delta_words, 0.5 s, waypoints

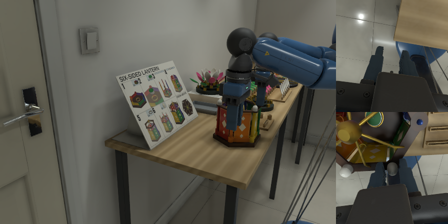R 363 328 1034, 0 100 0, 40 0 92, 27. L 188 297 728, -1 100 0, 51 0 86, 31. Base. Camera 489, 0 34 94, 100 0 0

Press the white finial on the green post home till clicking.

R up 24 tipaway 0 L right 0 B500500500
